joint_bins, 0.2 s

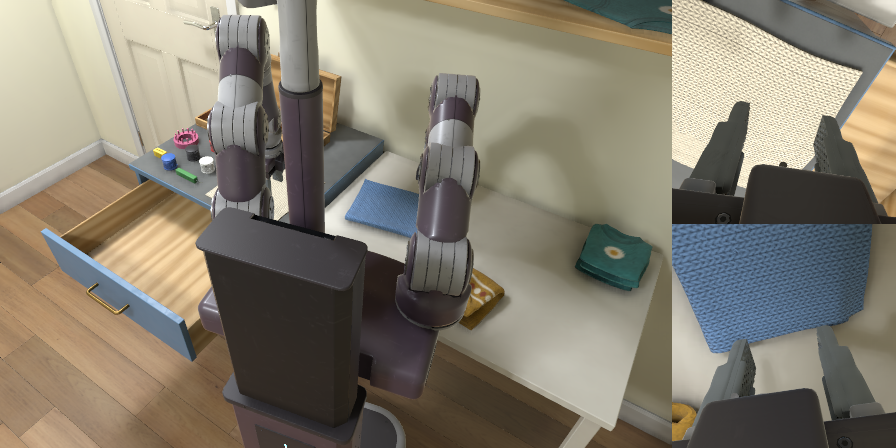R joints -11 47 10 88 -3 28 -74, 531 -104 851, 12 0 -99, 99 -4 12, 49. L joints 18 21 16 122 -7 14 -105, 383 303 905, 12 7 -99, -99 7 -12, 52. Torso joints 687. Base. Camera -556 -230 1751, 69 26 -68, 35 -94 0

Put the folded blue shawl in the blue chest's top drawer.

126 121 132 138 126 122 132 142 105 136 127 118 130 136 151 146 128 128 128 128
